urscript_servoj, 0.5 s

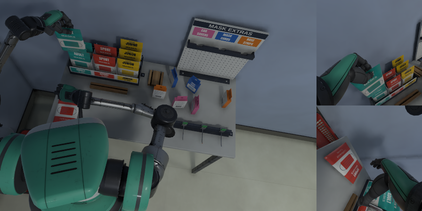R joints 79 16 -82 111 45 -64 -7, 422 152 922, 54 -3 -84, -5 100 -6, 96, tips 15 -18 120, 21 111 121, 4 112 122, -13 113 119, -28 110 98. L joints 80 45 -34 101 67 -80 37, 584 164 1190, 20 -38 -90, -95 13 -27, 0, tips 16 -42 124, 20 -55 125, 4 -52 125, -12 -48 121, -28 -51 110. Torso joints 232. Base. Camera -65 -170 2043, 41 -7 -91, 12 -98 13
servoj([1.3760, 0.2764, -1.4327, 1.9449, 0.7826, -1.1147, -0.1206]) # right
rq_move(0) # right
set_thumb([0.015, -0.018, 0.120]) # right
set_index([0.021, 0.111, 0.121]) # right
set_middle([0.004, 0.112, 0.122]) # right
set_ring([-0.013, 0.113, 0.119]) # right
set_little([-0.028, 0.110, 0.098]) # right
servoj([1.3939, 0.7909, -0.5880, 1.7601, 1.1774, -1.3934, 0.6520]) # left
rq_move(255) # left
set_thumb([0.016, -0.042, 0.124]) # left
set_index([0.020, -0.055, 0.125]) # left
set_middle([0.004, -0.052, 0.125]) # left
set_ring([-0.012, -0.048, 0.121]) # left
set_little([-0.028, -0.051, 0.110]) # left
set_torso([0.232])
set_base([0.000, 0.000, 0.0000])

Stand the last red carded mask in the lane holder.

servoj([1.3118, 0.1704, -1.3664, 1.6931, 1.1702, -1.0970, -0.2768]) # right
set_index([0.021, 0.112, 0.121]) # right
set_middle([0.004, 0.113, 0.122]) # right
set_ring([-0.013, 0.113, 0.118]) # right
servoj([1.5255, 0.5553, -0.6701, 1.2696, 1.1059, -1.2860, 0.4076]) # left
set_thumb([0.017, -0.062, 0.115]) # left
set_index([0.020, -0.043, 0.120]) # left
set_middle([0.004, -0.047, 0.122]) # left
set_ring([-0.012, -0.046, 0.120]) # left
set_little([-0.028, -0.051, 0.109]) # left
set_base([0.000, 0.000, -0.0003])
